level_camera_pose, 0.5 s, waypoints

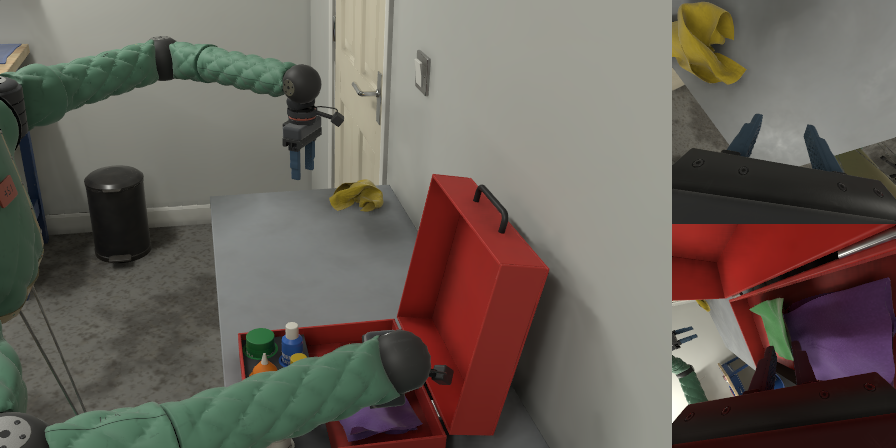R 64 772 1000, -13 67 73, 11 74 -66, 22. L -73 689 1673, 0 100 0, -43 0 -90, 59. Base. Camera 831, 0 45 90, 100 -1 0
R516693500487567573511574434022 L482672668500600500457500410059 B500500500

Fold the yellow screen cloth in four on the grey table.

R515683499489577563513564424030
